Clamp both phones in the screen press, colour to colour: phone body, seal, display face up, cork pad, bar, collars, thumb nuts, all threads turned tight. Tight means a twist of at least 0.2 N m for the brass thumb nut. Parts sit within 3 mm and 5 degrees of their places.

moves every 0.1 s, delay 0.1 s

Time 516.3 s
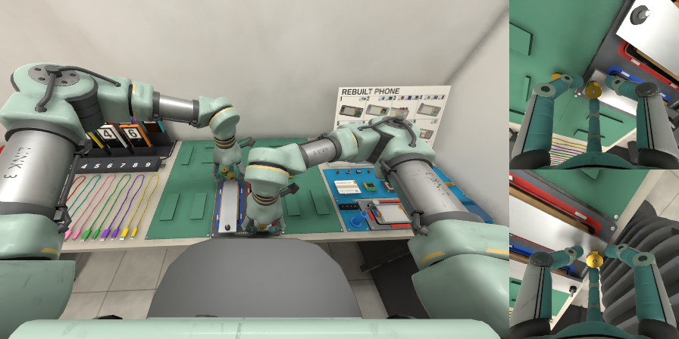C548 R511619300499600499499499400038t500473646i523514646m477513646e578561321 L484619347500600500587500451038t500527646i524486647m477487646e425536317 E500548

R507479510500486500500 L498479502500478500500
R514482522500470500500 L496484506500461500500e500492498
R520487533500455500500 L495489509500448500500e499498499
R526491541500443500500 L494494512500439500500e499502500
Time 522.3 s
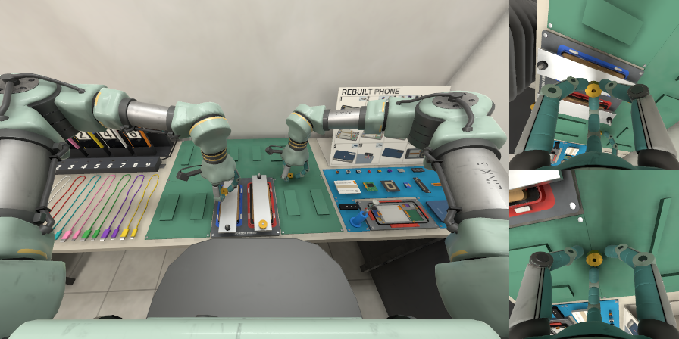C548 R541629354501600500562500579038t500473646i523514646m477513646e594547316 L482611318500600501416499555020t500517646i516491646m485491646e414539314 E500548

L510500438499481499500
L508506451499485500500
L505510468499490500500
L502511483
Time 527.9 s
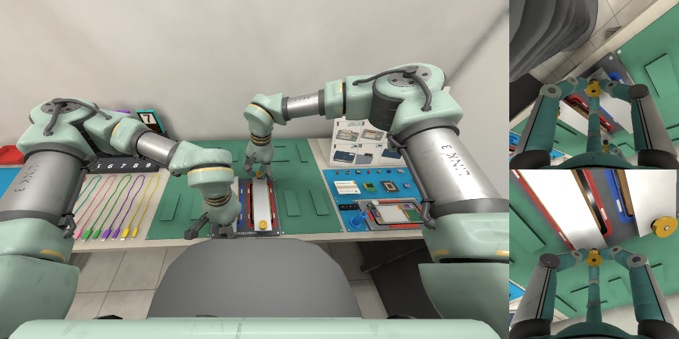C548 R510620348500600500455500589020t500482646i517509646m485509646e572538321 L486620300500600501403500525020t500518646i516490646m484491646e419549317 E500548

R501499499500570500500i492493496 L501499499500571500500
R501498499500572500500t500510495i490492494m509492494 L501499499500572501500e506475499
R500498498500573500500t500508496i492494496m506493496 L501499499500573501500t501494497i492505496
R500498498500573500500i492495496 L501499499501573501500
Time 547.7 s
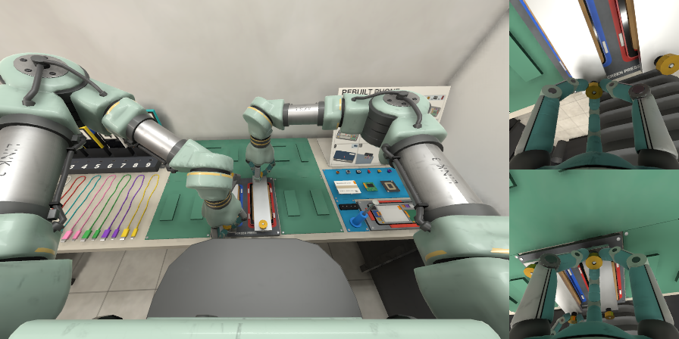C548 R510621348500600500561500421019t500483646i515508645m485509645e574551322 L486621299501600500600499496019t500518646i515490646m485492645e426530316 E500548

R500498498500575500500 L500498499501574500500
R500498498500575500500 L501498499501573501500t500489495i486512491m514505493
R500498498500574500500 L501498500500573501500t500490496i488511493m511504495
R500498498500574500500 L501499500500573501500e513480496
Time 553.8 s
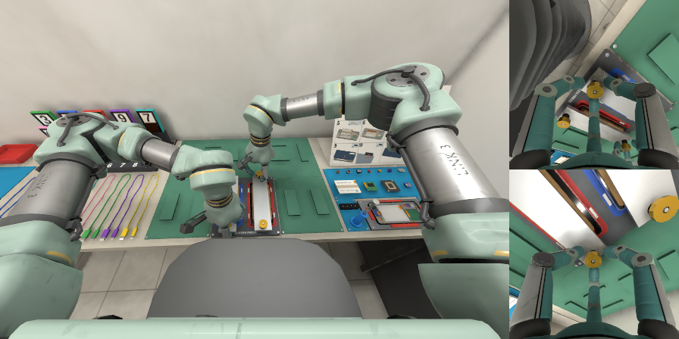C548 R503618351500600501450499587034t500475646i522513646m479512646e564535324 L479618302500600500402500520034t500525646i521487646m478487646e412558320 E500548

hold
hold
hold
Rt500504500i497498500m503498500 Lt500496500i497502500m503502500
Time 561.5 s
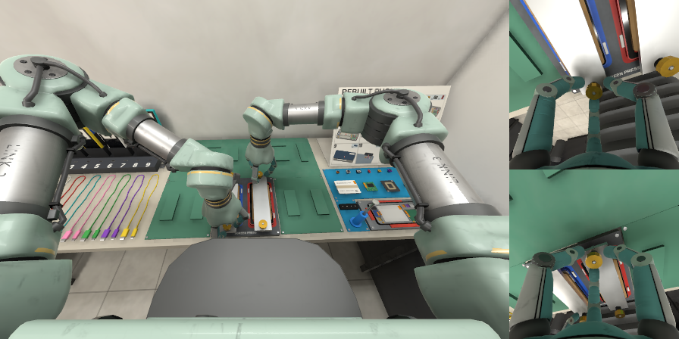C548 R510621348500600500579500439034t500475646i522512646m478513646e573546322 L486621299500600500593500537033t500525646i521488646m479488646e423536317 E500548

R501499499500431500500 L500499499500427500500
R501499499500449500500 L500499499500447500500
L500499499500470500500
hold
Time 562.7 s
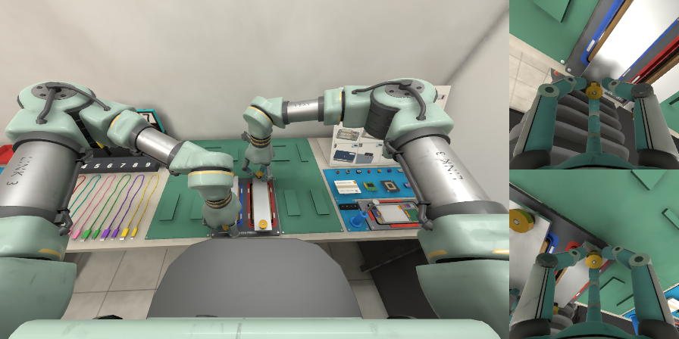C548 R510621348500600500600500509026t500480646i518511646m481511646e573544321 L486621299500600500539500592026t500521646i518489646m482489646e421543317 E500548

Rt500506498i493496497m507496497 Lt500494498i492505497m508505497
Rt500513494i484491491m516491491 Lt500486493i483510490m517510490
Ri484491491 Lt500484492i481511488m519511488
Rt500511495i487492493m512493494 Lt500486494i483510490m517510490
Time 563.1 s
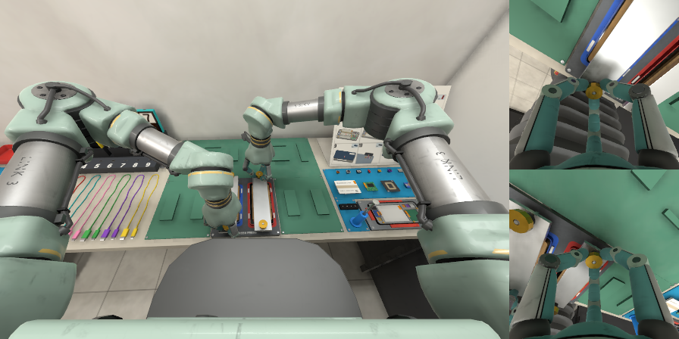C548 R510621348500600500600500509019t500482646i516509645m485509645e573544321 L486621299500600500539500592019t500518645i515491645m485491645e421543317 E500548

R500498498500512500500t500510495m511493494e500508501 L500498499500511500500t500486493i482510489m518510489
R500498498500533500500i488492494 L500498499500530500500i482511489
R500498498500553500500 L501498499500549500500e503481499
R500498498500566500500i487492493m511492494 L501498499500560500500
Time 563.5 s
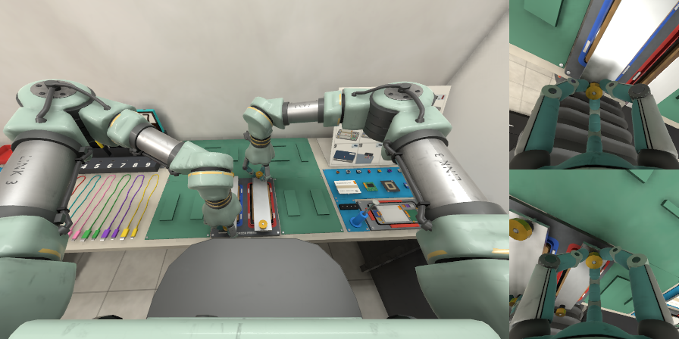C548 R510621348500600500598500483020t500482646i516509646m486510645e573546321 L486621299500600500560500580019t500518645i514490645m484492645e422541317 E500548

R500498499500570500500t500509496i487493494m509492495 L501498499500564500500
R500498499500572500500 L501498499500566499500
R500498499500572500500t500510495i486493492m510492494 L501498499500566499500
R500498499500573500500t500509496i487493493m509492495 L501498499500566499500i483513489m520508489e507480497
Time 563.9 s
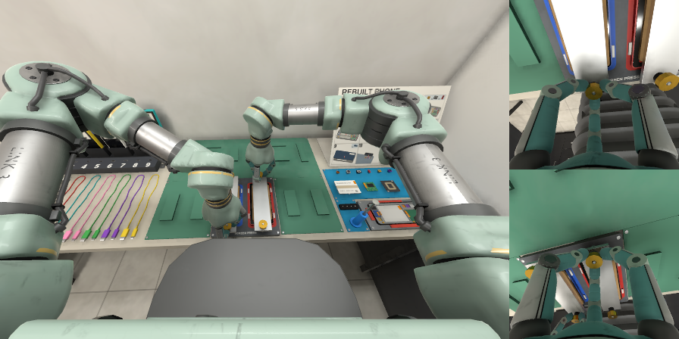C548 R510621348500600499558500419020t500482646i516509646m486509645e574550322 L486621299501600499598499521019t500517645i514490645m484492645e424534317 E500548

R500498499500573500500 L501498499501566500500
R500498499500573500500t500510495m510492494 L502498499501566500500
R500498499500560500500t500511495i485492492m512490493 L502498498500566500500
R500498499500539500500t500509496i488493494m508492495 L502498498500567500500
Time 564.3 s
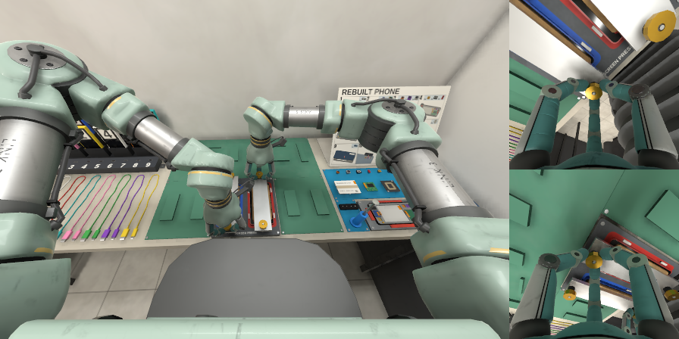C548 R510621348500600499484499401019t500482646i516509646m486509645e575554322 L486622299500600500587499451019t500517645i515490645m485492645e427528316 E500548

Ri488494494 L501498498500556500500
L501498498500537499500
R500498499501502500500t500511495i486493492m509491494
Rt500512494i484492491m511489493
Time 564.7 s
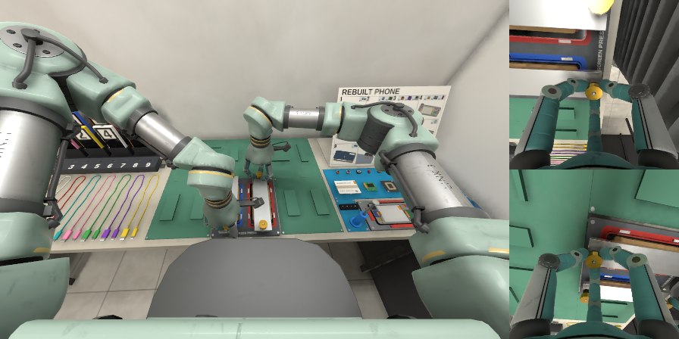C548 R510621348500600500468499405019t500482646i516509646m486510645e575555321 L486622299500600499554499416019t500517645i514490645m484492645e429525315 E500548

Rt500513493i482491490m512488492 L502498498500501500500i484514489m521506489
R500498499500500500500
hold
Rt500514494
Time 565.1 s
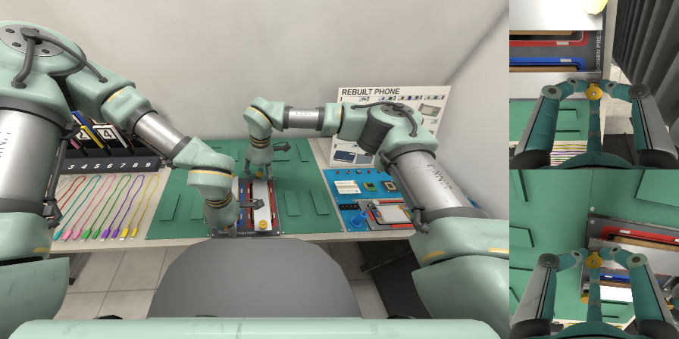C548 R510621348500600500468500405019t500482645i516509646m486509645e575555322 L486622299500600499553499415019t500517645i514490645m484492646e429524315 E500548

Rt500517491i478489486m516485488 Lt500485492i481517486m525508485
Rt500523487i471485480m523482482 Lt500480488i475520480m531512479
R501498499500504500500t500524486i470484478m524481481 L502498498500504500500t500479488i474521479m532512478
R501498499500522500500 L502498498500522500500e506491498
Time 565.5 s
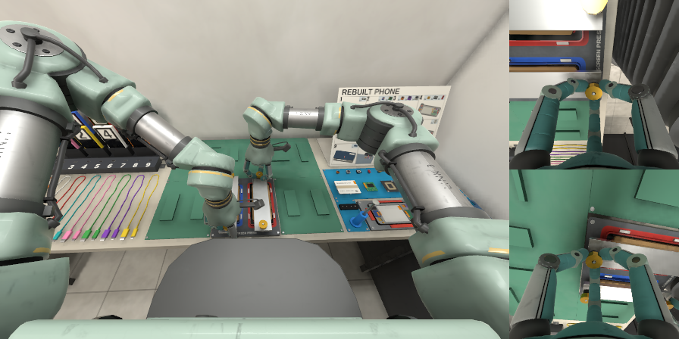C548 R510621348500600500467500405018t500482645i515509645m487509645e575555322 L486622299500600499553499415018t500516645i514490645m484492645e429524315 E500548

R501498499500544500500i471484479 L501498498500544500500
R501498499500561500500m523481481 L501498498500561500500i474521478
R501497499500569500500 L501498498500570499500
R501498499500572500500t500521488i474486482m520482484 L501498498500573500500
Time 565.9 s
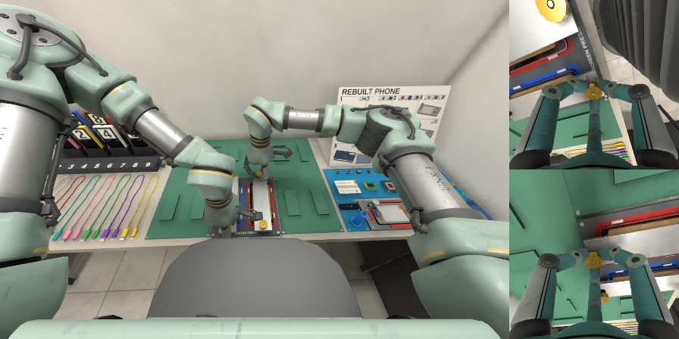C548 R510621348500600500424500436018t500482645i515508645m487509645e575558321 L486621299500600499501499400018t500516645i513489645m484493645e433519314 E500548

R501498499500569500500t500524486i471485479m522480481 L501498498500570500500i475523479m533509478
R501498499500551500500 L501498497500552500500
R501498498500529500500i470487479m521478482 Li479526479m535504478
R501497498500512500500t501524486i469488479m520477482
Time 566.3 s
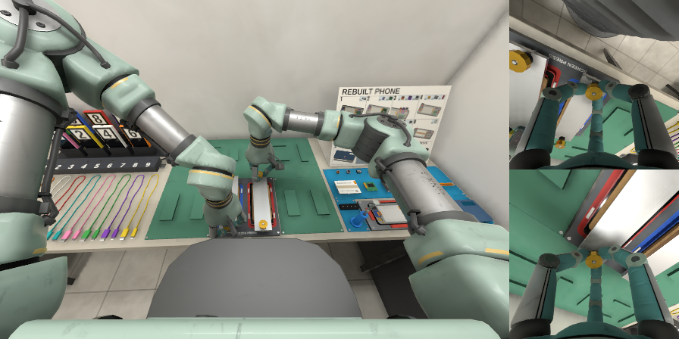C548 R502617349500600500400500490018t500483645i517506645m489511644e568558323 L479617300500600499444499417018t500516645i509486644m482496645e429512313 E500548

L501498498500504500500t499479488i482529479m537503478
Rt501524486m518475482
Rt501524486i468489479 Lt499479488i483530480m533510478
hold
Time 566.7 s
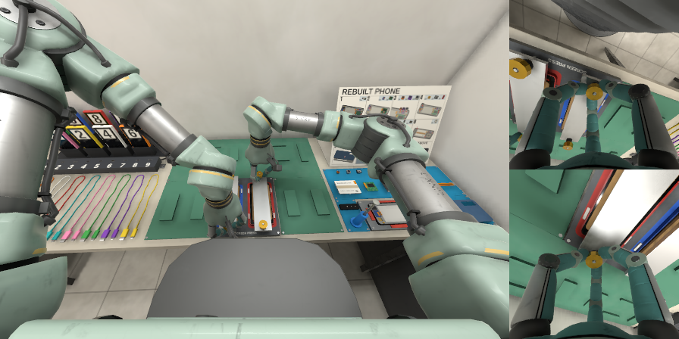C548 R502617349500600500400500493018t500482645i517506645m489511644e568558323 L479617300500600499441499419018t500517645i510488644m487488645e429511313 E500548

R501498498500509500500 L500498497500509500500t499478488m530514479
R501498498500523500500t501524486i467490479m517474482 L500498497500524500500
R501498498500530500500 L500498497500530500500e506492497
R501497498500524500500t501524486i467491478m517473481 L500498497500524500500t499477487i483529480m529514479
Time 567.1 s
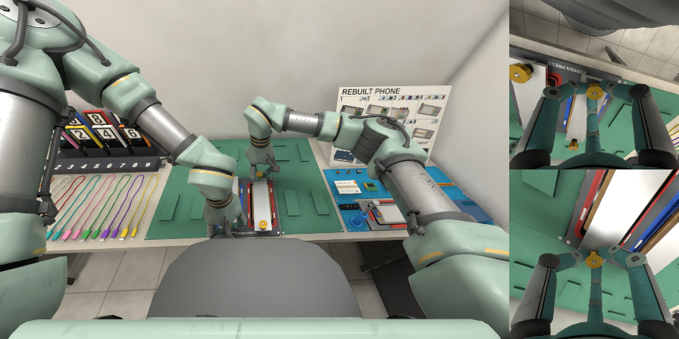C548 R502617349500600500401500510018t500482645i517506645m489511644e568559323 L479617300500600499428499430017t500518645i511489645m488489645e430510312 E500548

hold
Rt501524486m516472481
Rt501524486m516471481
Rt501524486i467492479
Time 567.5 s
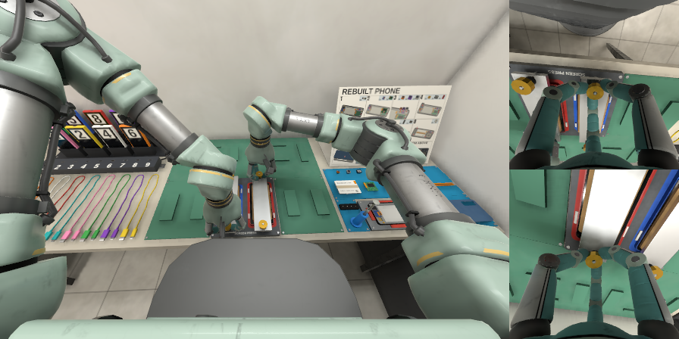C548 R504618349500600500402500522018t500482645i516506645m489511644e569561322 L480618301500600499421499439017t500518645i511489644m487490645e433510314 E500548

R501498497500503500500t501524486 L499498496500503500500t499477487i484530480m528513480
R501498497500516500500t501524486m515471481 L499498496500516500500
R501498498500529500500t502524486m515470481 L499498496500529500500t499477487
R501498498500529500500t502524486 L499498496500529500500t499476486
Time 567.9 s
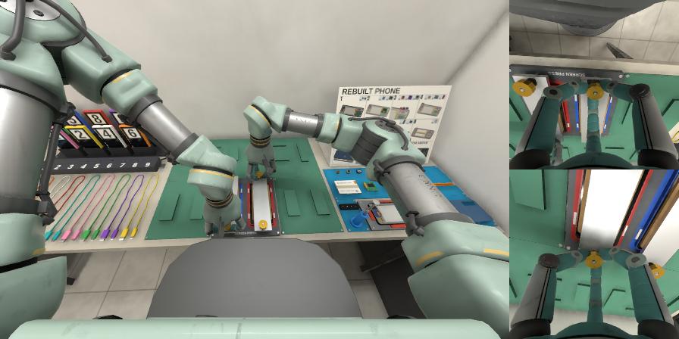C548 R505618349500600500406500533018t500482645i515508645m488511644e569562322 L481618301500600499414499449017t500519646i511489644m487490645e433509313 E500548

Rt502524486 Lt499476486i485531480
Rt502524486 Lt499476486
Rt502523486i467489478m521485484 Lt499476486i486531481
R498497502t502519488i470485478m521507491 Lt499476486i487531481
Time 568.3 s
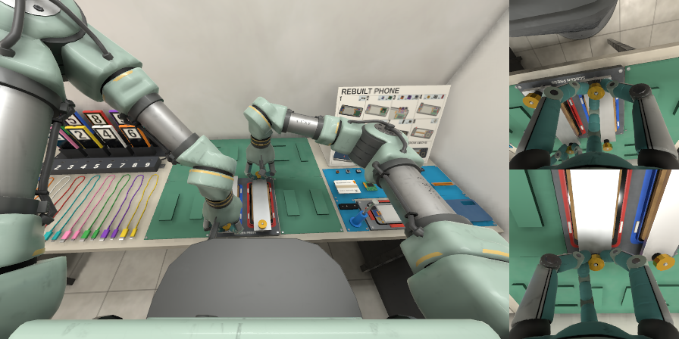C548 R510621346500600499412501548014t500487643i511511644m489487637e574566321 L486621299499600500407499463018t500519646i509489644m485492645e439511311 E500548

Rt500520489i473484479m523506491 Lt499476486
Rt500510495i485491491m512502495 Lt499487494i490516491m516506491
Rt500499500i499500500m499499500 Lt500499500i499500500m500500501
R498495505t500498500i500500499m499500500 Lt500501500i501499500m499499500
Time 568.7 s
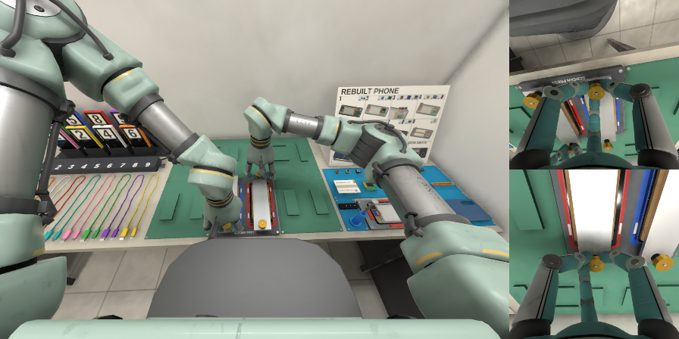C548 R510621347500600499413501549015t500487644i512511645m489486637e574566321 L486621299499600500407499463020t500519646i509488644m483491646e439511312 E500548

R498493504 Lt500503500i503500500m499499500
R499490503i498500499 Lt500504500i505501500m499498499
R500487502 Lt500506500i509499500m496497499
R500485501t500505498i497500499 Lt500504500i511499501m495496500
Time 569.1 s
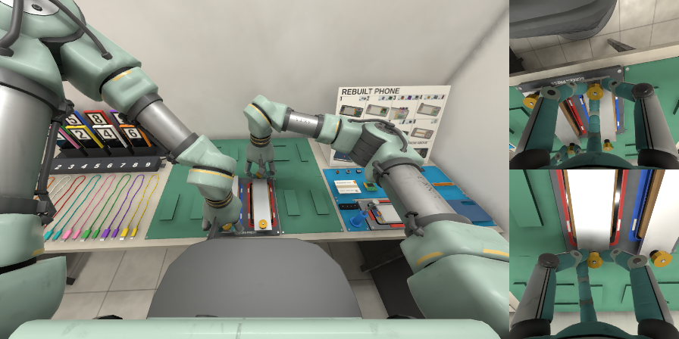C548 R510619348500600499413500549021t500482645i515512646m488486637e575565321 L486621299499600499407499464028t500524646i514486645m481489646e439511312 E500548

R500483500t500506497i496499498 Li510500501
R499486499t500506497i495499498 Lt500501501i506500502m498499501
Rt500500501i501499500m495506503 Li502501501
Rt500497502i504499502m495511506
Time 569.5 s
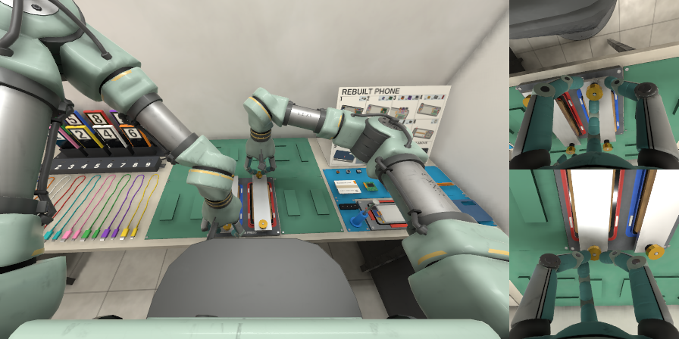C548 R510615348500600500413500549015t500486644i511511644m487489638e575562321 L486621299499600499407499464038t500527647i523486646m477487647e439511312 E500548

Rt500495502i505499502m496516507
Rt500496502i504499502m497514506
Rt500497501i503500501m499511503
Rm499507502 Li501500500
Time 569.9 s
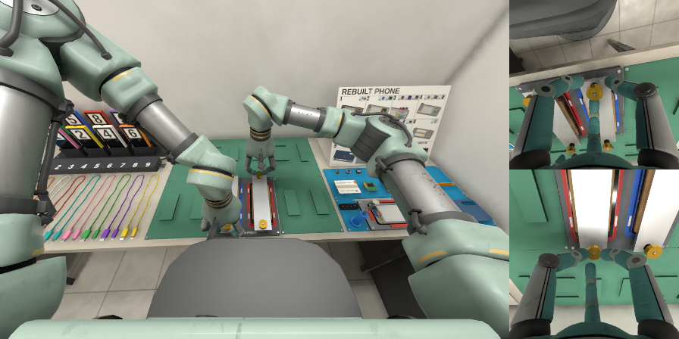C548 R510615348500600500413500549021t500481646i516510646m483505645e575562321 L486621299499600499407499464037t500527647i523486646m477487647e439511311 E500548

hold
Rt500495500i504502500m496504501 L500498499
Rt500494500i505502500m495504500 L500491499
R501498499500496500500 L500482499
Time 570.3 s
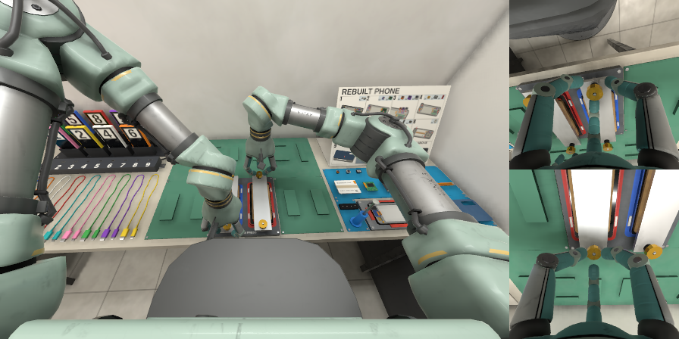C548 R510615348500600500413500548029t500477646i519511646m481511646e575562321 L486621299499600499407499464038t500527647i524486646m477487647e439511311 E500548

R501499499500477500500i503501500 L497471500500498500500
R501499499501454500500 L491464502500496500500
R500501499501436500500e499490501 L476464508500492500500
R500500499501427500500 L460468514500489500500e439490474
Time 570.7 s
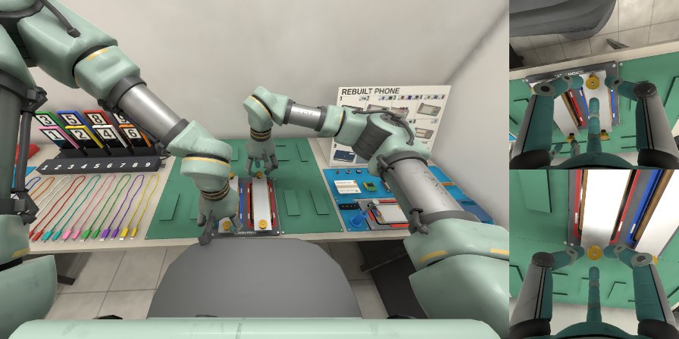C548 R510615348500600500401500513034t500475646i522512646m478513646e575559321 L483611300500600500408499461038t500527647i524486646m477487647e433504306 E500548

R500501499500425500500 L446476519500487500500e423506474
R499500499500428500500 L439484522500486500500e415522474
R499503499500447500500 L444490519500488500500e425527476
R500506499 L454494515500490500500e449515477
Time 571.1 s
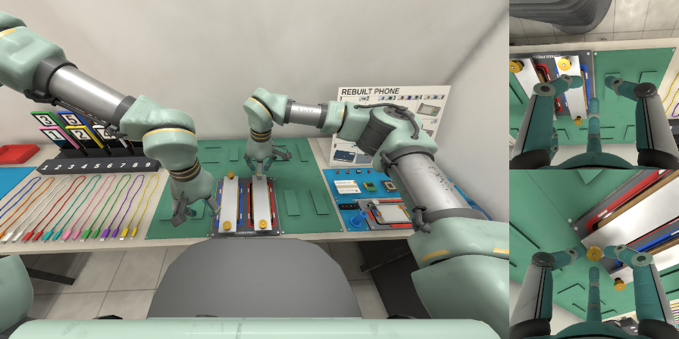C548 R510616348500600500420500440034t500475646i522512646m478513646e575555322 L466605307500600499415500448038t500527647i524486646m477487647e407507297 E500548

R501508499500488500500 L468495511501493501500e485487479
R502508499 L482496507e503476484
R502505499 Le510480492
L498498500
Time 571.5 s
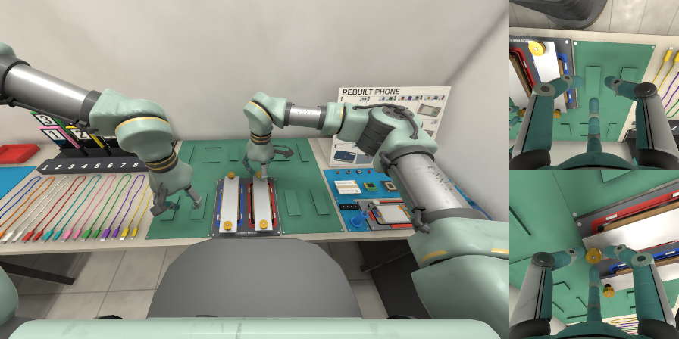C548 R511619348500600500427500432034t500475646i522512646m478513646e576557322 L458604310500600500418500443038t500527647i524486646m477487647e404504291 E500548

hold
hold
R500499499
hold
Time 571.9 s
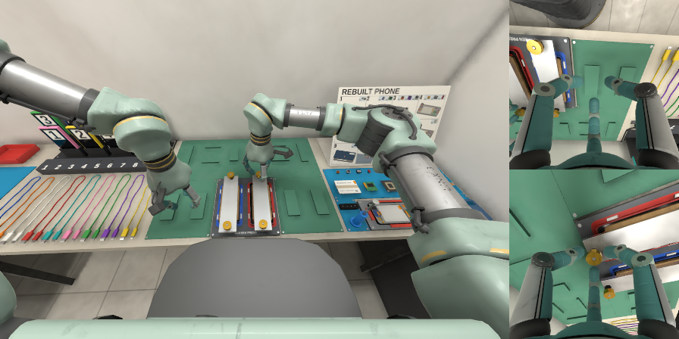C548 R510619348500600500427500432034t500475646i522512646m478513646e575557322 L457604310500600500418500443038t500527647i524486646m477487647e404503291 E500548

R501501499
R501504499
R500505499
R500505499
hold
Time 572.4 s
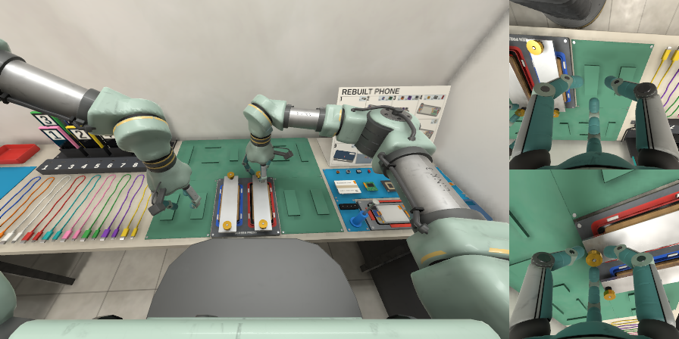C548 R510620348500600500427500432034t500475646i522512646m478513646e575558322 L457604310500600500418500443038t500527647i524486646m477487647e404503291 E500548

hold
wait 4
R502498499
hold
hold
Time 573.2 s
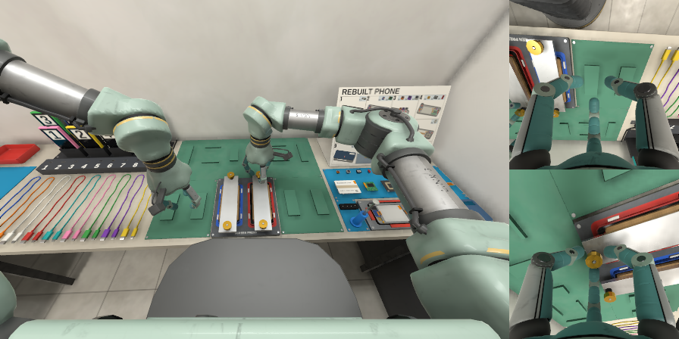C548 R510621348500600500427500432034t500475646i522512646m478513646e575558322 L457604310500600500418500443038t500527647i524486646m477487647e404503291 E500548

hold
Rt500501500i499500500m501500500
Rt500509500i492495500m508495500
Rt500503499i495497498m504497498
Rt500500501i499500500m500500501
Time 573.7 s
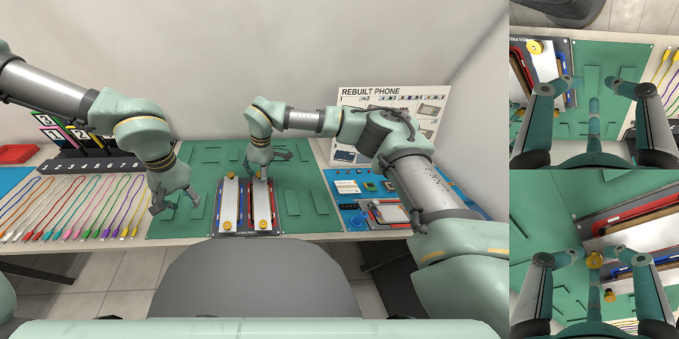C548 R510621348500600500427500432026t500479646i519511647m481511646e575558322 L457604310500600500418500443038t500527647i524486646m477487647e404503291 E500548

Rt500504500i500501500m503498500
Rt500503501i501501501m502499501
Rt500505500m504498500
Rt500503499i497498499m504498499
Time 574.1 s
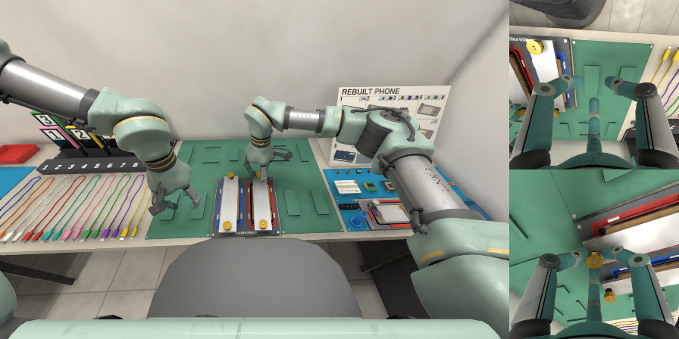C548 R510621348500600500427500432023t500482647i519511647m483510647e575558322 L457604310500600500418500443038t500527647i524486646m477487647e404503291 E500548

Rt500510495i487492494m513492493
Rt500512494i485491492m515491491
Rt500513493i484491491m517490490
R500498499501510500500t500515492i482489489m519488488
R500498499501525500500t500517491i480488488m522487486
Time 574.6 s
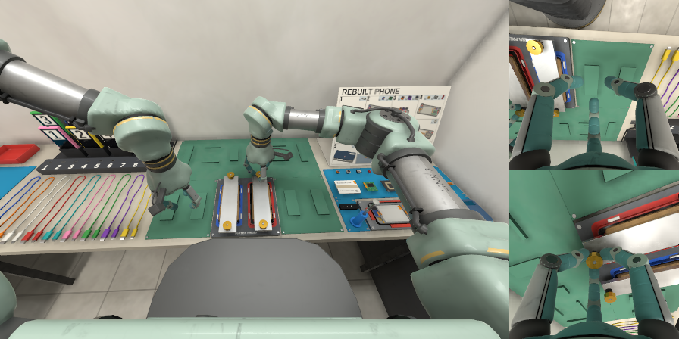C548 R510621348500600500426500433019t500483646i516510646m485509646e575558322 L457604310500600500418500443038t500527647i524486646m477487647e404503291 E500548

R500498499500538500500
R501498499500544500500m520485486
R501498498500536500500t500519489i476489485m520482484
R501498498500523500500t500522487i471490482m521479482
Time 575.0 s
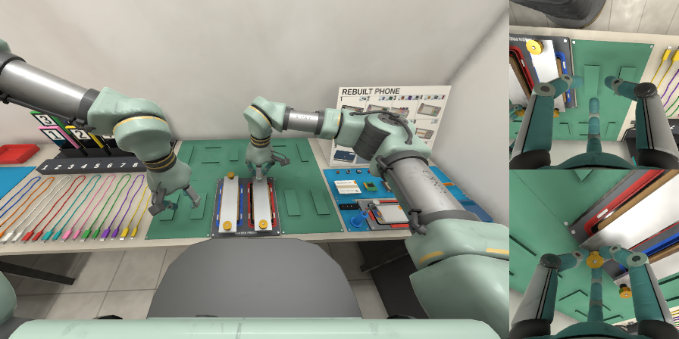C548 R510621348500600500405500469019t500483646i519505645m489513645e575561321 L457604310500600500418500443038t500527647i524486646m477487647e404503290 E500548

R501498497t500524485i467490479m522476479
Ri466492479m521475479
Rt500523486i465492479m521474479
hold
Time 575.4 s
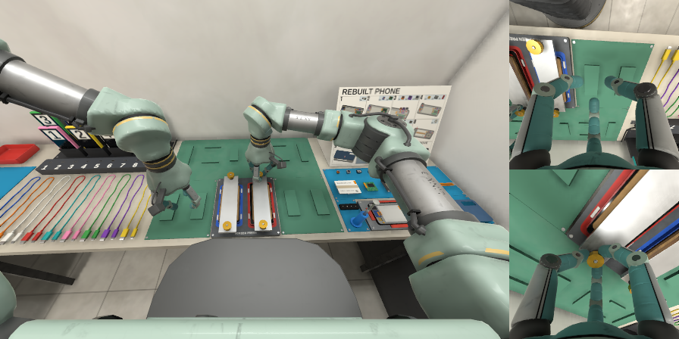C548 R503617349500600501403500476017t500484645i519505645m487507645e568557323 L450600310500600500419500442038t500527647i524486646m477487647e397499290 E500548

Ri465493478m523481480
hold
R501498496500504500500
R501498496500516500500i464493478m524482481
R500498496500524500500
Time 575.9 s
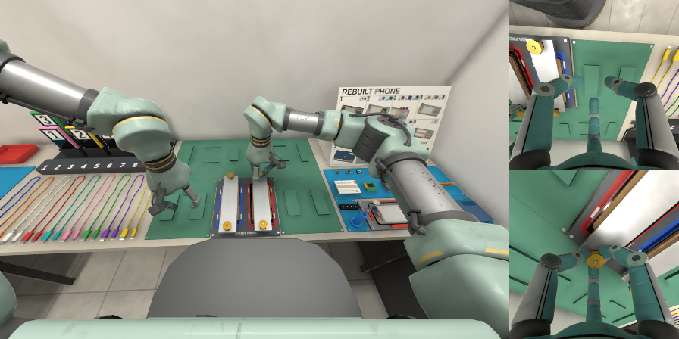C548 R503617349500600501402500480017t500484645i519505645m487507645e568558323 L450600310500600500419500442038t500527647i524486646m477487647e397499290 E500548

R500498496500522500500
R500498496t501523487i463496478m523480481
Rt501523487m522478480
Rt501523487i463498478m523476479
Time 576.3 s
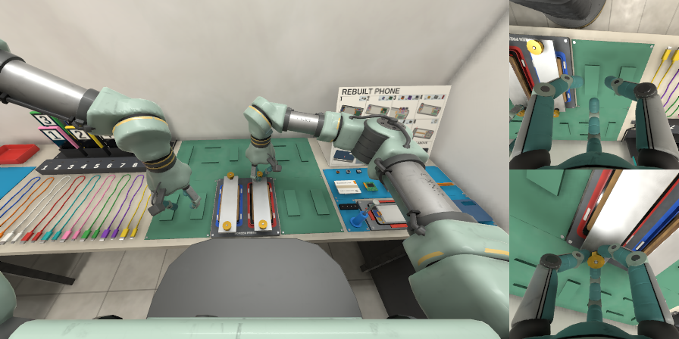C548 R503617349501600501400501498017t500485645i517504645m486510646e568559323 L450600310500600500419500442038t500527647i524486646m477487647e397499290 E500548

hold
Rt501522487i465499479m525475478
R499498499500510501500
R499498499500523501500
R499498499500526501500t501521487i464500479m525474477
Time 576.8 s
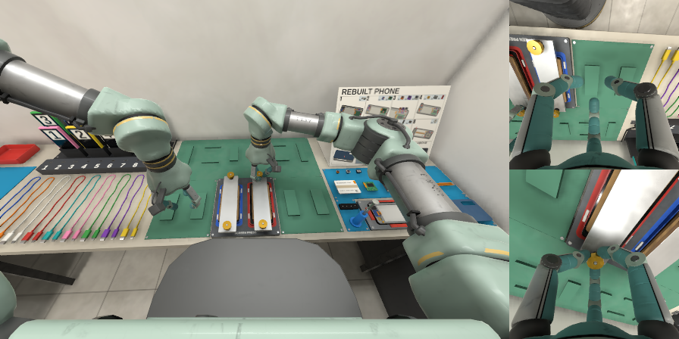C548 R511621348500600501400500504017t500485645i517504645m486510646e575564321 L457604310500600500418500443038t500527647i524486646m477487647e404503291 E500548

hold
R499498500500509500500t501521487i464503479m523471477
hold
Rt501521488i464505480m522469477
